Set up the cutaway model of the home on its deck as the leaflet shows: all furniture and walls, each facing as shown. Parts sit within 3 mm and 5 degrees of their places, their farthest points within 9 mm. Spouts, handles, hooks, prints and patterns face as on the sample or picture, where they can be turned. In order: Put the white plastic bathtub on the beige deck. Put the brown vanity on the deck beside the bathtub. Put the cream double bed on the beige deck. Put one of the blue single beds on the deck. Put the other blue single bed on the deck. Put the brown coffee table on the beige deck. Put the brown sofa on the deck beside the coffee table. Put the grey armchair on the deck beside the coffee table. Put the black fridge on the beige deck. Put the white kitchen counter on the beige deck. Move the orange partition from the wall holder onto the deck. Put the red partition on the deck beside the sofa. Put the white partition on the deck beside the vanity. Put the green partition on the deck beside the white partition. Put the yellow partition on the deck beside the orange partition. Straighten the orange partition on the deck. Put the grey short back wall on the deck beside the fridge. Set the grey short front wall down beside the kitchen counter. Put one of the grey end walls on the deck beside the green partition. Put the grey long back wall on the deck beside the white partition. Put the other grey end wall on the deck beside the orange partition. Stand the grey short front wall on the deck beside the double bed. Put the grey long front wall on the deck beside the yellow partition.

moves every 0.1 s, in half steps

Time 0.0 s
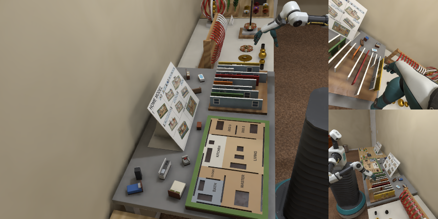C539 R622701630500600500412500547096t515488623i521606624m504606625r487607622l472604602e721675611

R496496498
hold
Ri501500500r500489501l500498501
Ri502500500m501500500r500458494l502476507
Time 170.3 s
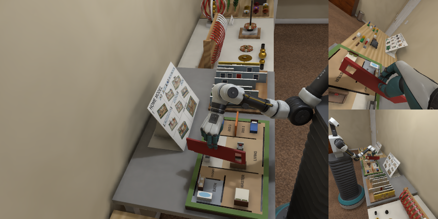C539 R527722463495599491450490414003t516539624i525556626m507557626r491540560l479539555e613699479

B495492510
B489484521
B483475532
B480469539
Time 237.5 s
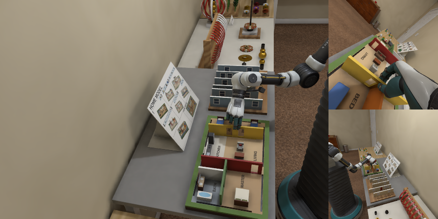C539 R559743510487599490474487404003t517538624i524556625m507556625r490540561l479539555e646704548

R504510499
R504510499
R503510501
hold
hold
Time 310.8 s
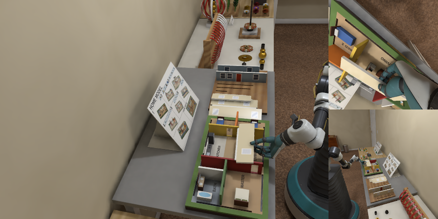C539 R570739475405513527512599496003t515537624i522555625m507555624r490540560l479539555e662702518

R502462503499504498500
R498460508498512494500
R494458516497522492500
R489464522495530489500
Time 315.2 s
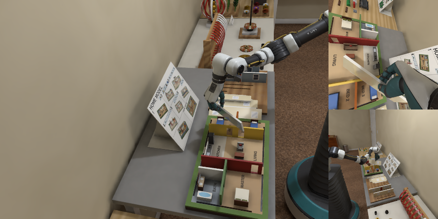C539 R540717518528595516421532448003t515537624i522555625m506554624r490540560l479539555e614675563

R483488517490538517500
R481488515491538516500
R481488515494538516500
R482488513494538516500
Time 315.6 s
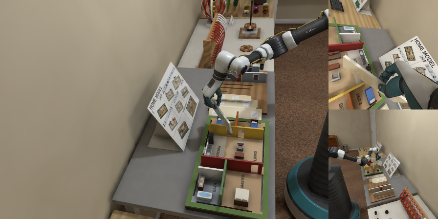C539 R535716521520598503407520469003t515537624i522555625m506554624r490540560l479539555e616675571

R482488513495536518500
R482488513495536518500
R481488511498536518500
R481488511500538517500
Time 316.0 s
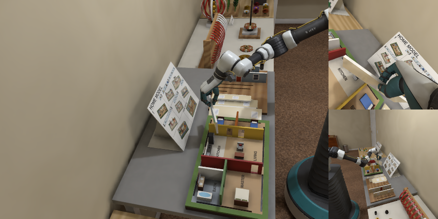C539 R530714523507600497400507494003t515537624i522555625m506554624r490540560l479539555e617676574

R481490508500538517500
R480494506501538519500
R482502505503534518500
R486516505504526512500
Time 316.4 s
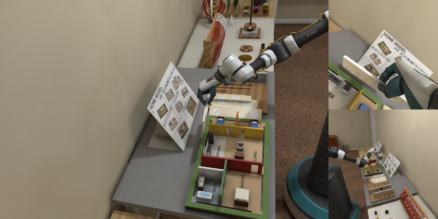C539 R525713525494600497402495520003t515537624i522555625m506554624r490540560l479539555e619681567

R492524503503516508500
R498518501501508504500
hold
hold
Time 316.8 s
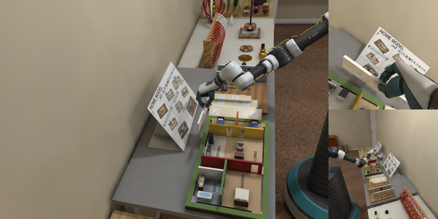C539 R523718525490600499404491528003t515537624i522555625m506554624r490540560l479539555e620683563

hold
R503478501
R503468501
R500500500497496495500
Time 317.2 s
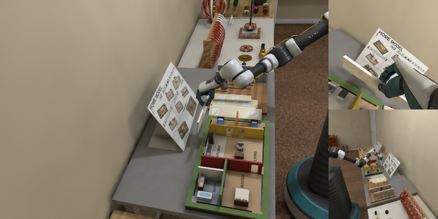C539 R523715525490600499404491528003t515537624i522555625m506554624r490540560l479539555e619682563

R500552500495492489500
R500586500494492487500
R500590500493494490500
R501574502497496495500
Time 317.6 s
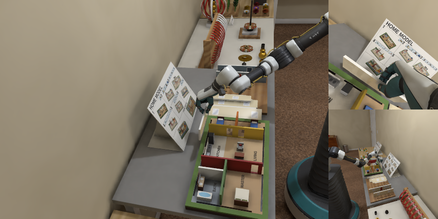C539 R523729525498600495403500523003t515537624i522555625m506554624r490540560l479539555e621684560

R503552501499496498500
R504522499500498500500
hold
hold
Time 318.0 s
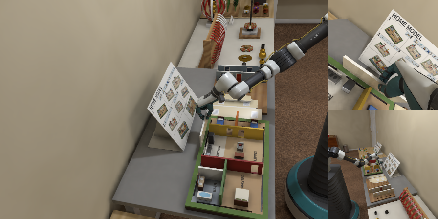C539 R523737525500600494402501522003t515537624i522555625m506554624r490540560l479539555e622686557

hold
hold
R510498498502500499500
R519502492504500499500
R520506491506500498500
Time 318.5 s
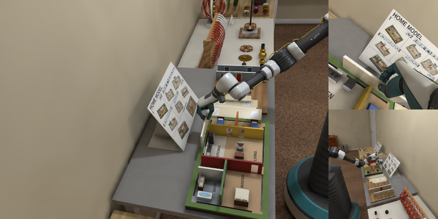C539 R524737525500600495402501522003t515537624i522555625m506554624r490540560l479539555e622686557

R517506493
R511506495
R506504498
R503504501
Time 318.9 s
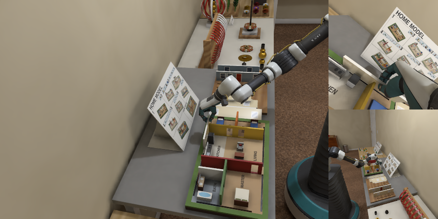C539 R526740523501600497402501522003t515537624i522555625m506554624r490540560l479539555e623688556

R503502501
R504504499
R504502499
R503500501
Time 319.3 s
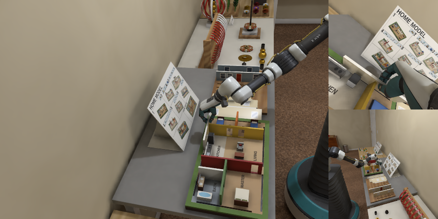C539 R526741523501600497402501522003t515537624i522555625m506554624r490540560l479539555e624688556

R503498501
hold
hold
hold
R503498498
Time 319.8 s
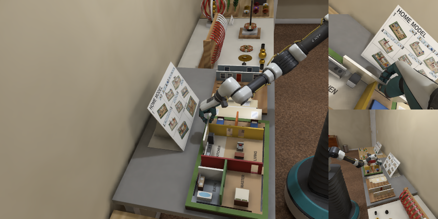C539 R526742523501600497402501522003t515537624i522555625m506554624r490540560l479539555e624688555

R503500498497500502500
R503502498494500502500
R503504501
R502504503496500501500
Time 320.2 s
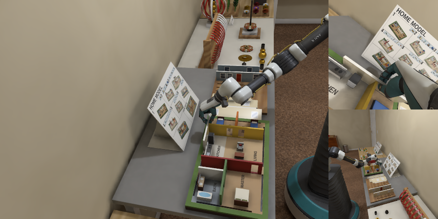C539 R526742523500600494402501522003t515537624i522555625m506554624r490540560l479539555e624688556

R505506504496500501500
R505508504
R503508505498500501500
R503508505
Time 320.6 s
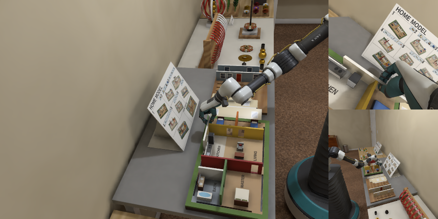C539 R526744524499600492402501521003t515537624i522555625m506554624r490540560l479539555e624689558

R505508504
hold
hold
R505502504
R505496504
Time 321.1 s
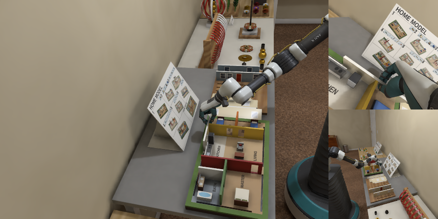C539 R527744524499600492402501521003t516537624i522555625m506554624r490540560l479539555e625689558

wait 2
Rt502516495i499492497m499493497
Rt500506498i500497499m500498499
Rt500499500i500501500m500501500
Rt500497500i500503500m500503500
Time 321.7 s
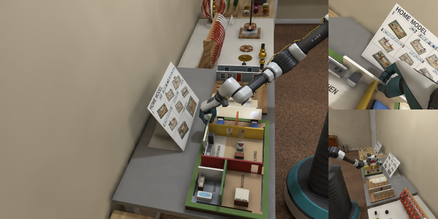C539 R527744524499600492402501521005t516536624i523556625m507555624r490540560l479539555e625689559

Rt500497500i499503500m500503500
hold
Ri500501500m500502500r500500501l500500501
R502490499t499499500i501501500m500502501r500500502l500500502
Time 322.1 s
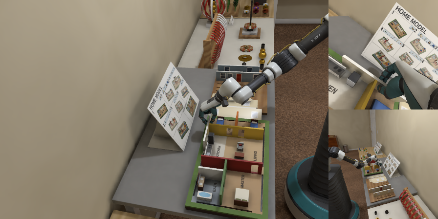C539 R527744524499600492402501522011t516533624i522559625m507558624r490540560l479539555e625689559

R503476501i501502500m500502501l500500504
R504460499500498500500i501502500m500502501r500500502
R518450495500488500500r500500502
R537450487500476500500r500500502
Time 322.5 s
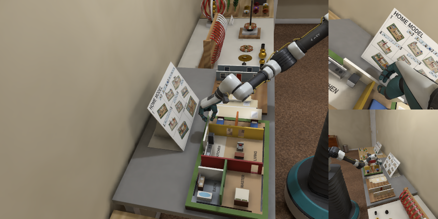C539 R528738524499600492402501519013t515533624i523561625m506561625r490540563l478539559e624688563

R552464484502466499500r500500502
R560482481502460499500l501500501
R563494478502458499500r500501502
R562498477500458500500
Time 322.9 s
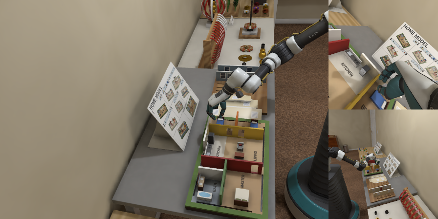C539 R539734520501600494400501493014t515533624i523561625m506561625r490540566l479539560e626686577

R559500476500460500500
R557500477501460502500
R560500478501460502500
R560498478500460500500
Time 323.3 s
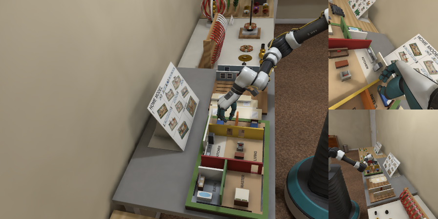C539 R551734516502600495406500465014t515533624i523561625m506561625r490541566l479539560e627683587

R560498478502460499500
R558498479502460499500
R558500479500460500500
R559500476500458500500
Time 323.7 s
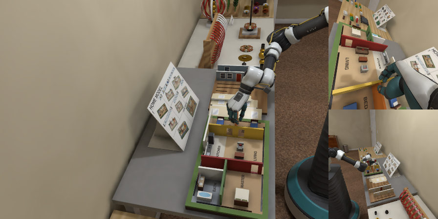C539 R562734511503600497420500440014t515533624i523561625m506561625r490541566l479539560e627678594

R559500476501458502500
R559498476501460502500
R560498478501460502500
R560500478500460500500
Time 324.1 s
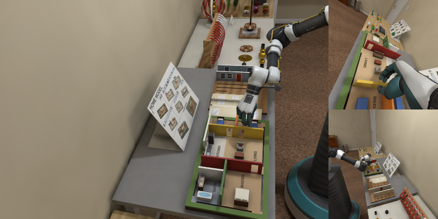C539 R574735507502600498441500419014t515533624i523561625m506561625r490541566l479539560e627675597

R560500478500460500500
R559500476500460500500
R559500476501458502500
R557500477501460502500
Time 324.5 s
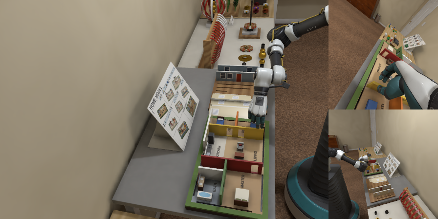C539 R586735502502600499467500406014t515533624i523561625m506561625r490541566l479539560e628677597

R560498478500460500500
R560498478500460500500
R559498476500460500500
R559500476501460502500
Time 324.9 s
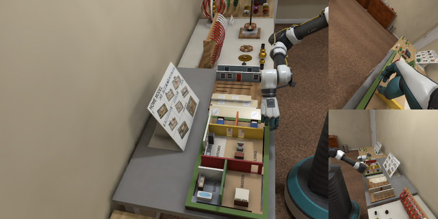C539 R598736498501600500494500400014t515533624i523561625m506561625r490541566l479539560e631681595

R557500477499460503500
R554500480498462501500
R545498484500470500500
R533498487500478500500
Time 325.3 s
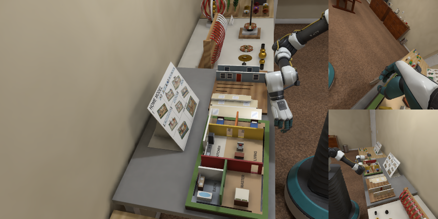C539 R609736494500600500520500402014t515533624i523561625m506561625r490541566l479539560e635689590

R519498492500488500500
hold
hold
hold
hold
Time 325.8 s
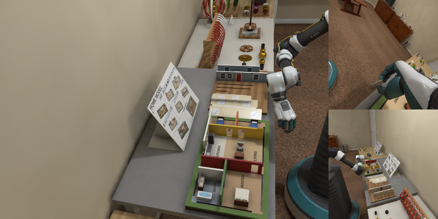C539 R611736493500600499525499403014t515533624i523561625m506561625r490541566l479539560e636690588

R501498497
R499500496
hold
hold
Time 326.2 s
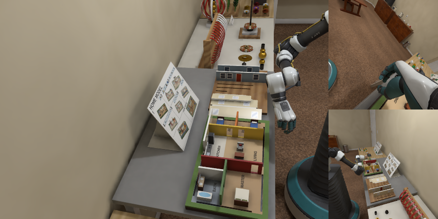C539 R610736493500600500525500403014t515533624i523561625m506561625r490541566l479539560e636691588

hold
B500498498
B499494491
B497487480
B496479470
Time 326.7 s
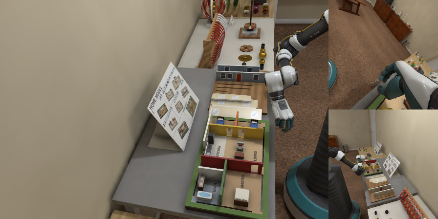C539 R608736497500600500523500403014t515533624i523561625m506561625r490541566l479539560e635691592

B494472461
B493467453
B491462446
B491459442
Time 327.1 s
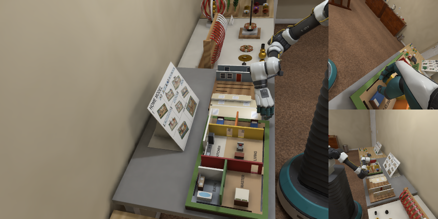C539 R593737523500600500510500400014t515533624i523561625m506561625r490541566l479539560e634690613

B490457439
B490457438
B490458439
B490460441
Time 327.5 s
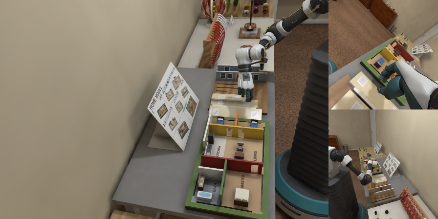C539 R581736560500600500492500400014t515533624i523561625m506561625r490541566l479539560e637691641

B491463447
B492467453
B494473461
B496479469
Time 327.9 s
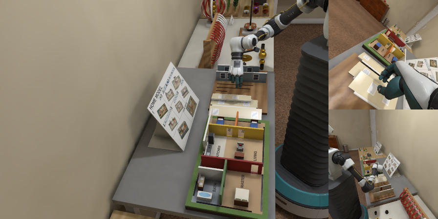C539 R576736591500600499478499403014t515533624i523561625m506561625r490541566l479539560e643691663

B498487480
B499493491
hold
hold
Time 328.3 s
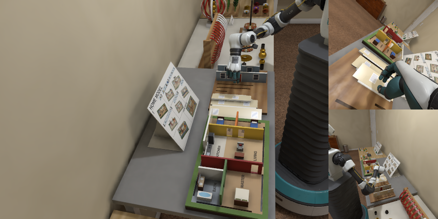C539 R576736599500600499474499403014t515533624i523561625m506561625r490541566l479539560e645691668

hold
hold
hold
hold
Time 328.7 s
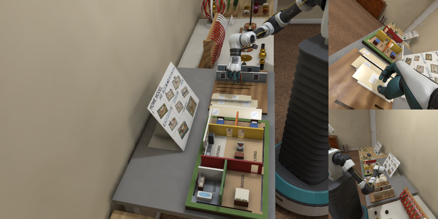C539 R575736599500600500474499403014t515533624i523561625m506561625r490541566l479539560e644691668

hold
hold
R502514499
R503532501
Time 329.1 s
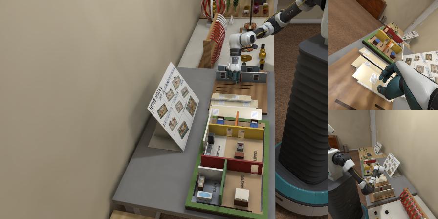C539 R575737599500600500474500403014t515533624i523561625m506561625r490541566l479539560e645691668

R503550501
R504558499
R504552499
R503540501
